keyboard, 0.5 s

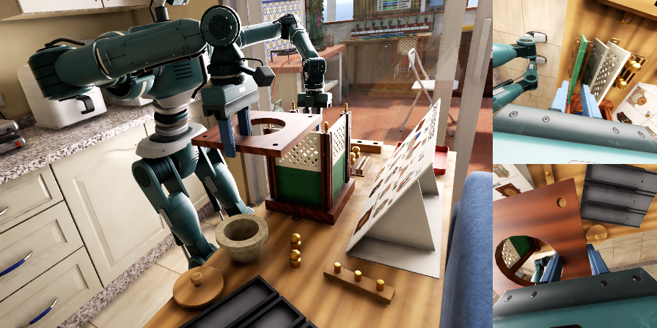R -43 221 554, 0 100 0, -53 0 -85, 44. L 196 398 1088, -9 98 -15, 85 0 -53, 25. Base. Camera 536, -5 43 90, 99 12 0

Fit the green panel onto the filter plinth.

R> x10 L> f9 x3
